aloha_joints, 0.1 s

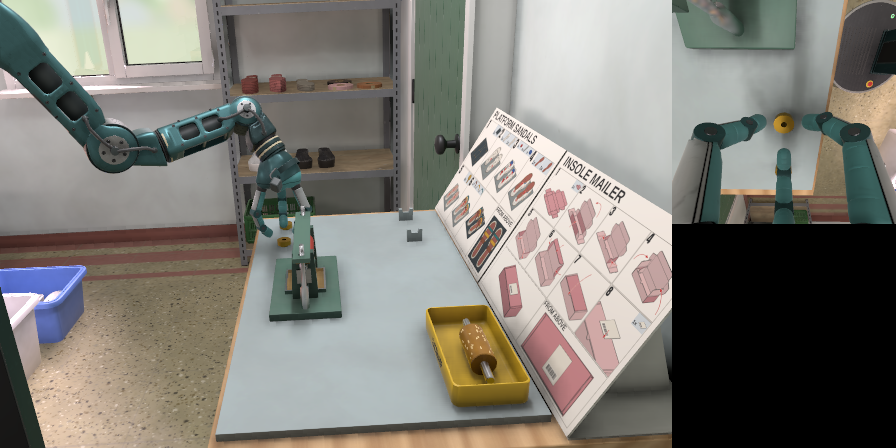R joints -28 24 78 -33 -79 -125, 529 168 957, 0 -1 -100, -89 46 -1, 49, tips 0 -33 152, 28 16 152, -28 16 153. Torso joints 828. Base. Camera 656 -984 1413, -1 93 -37, 100 0 -4
[-0.483, 0.422, 1.362, -0.576, -1.370, -2.187, 0.33, 0.000, -0.033, 0.152, 0.028, 0.016, 0.152, -0.028, 0.016, 0.153, 0.828, 0.000, 0.000, 0.000]

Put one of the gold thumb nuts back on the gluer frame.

[-0.478, 0.419, 1.304, -0.575, -1.316, -2.154, 0.33, 0.000, -0.033, 0.152, 0.029, 0.017, 0.153, -0.028, 0.016, 0.153, 0.828, 0.000, 0.000, 0.000]
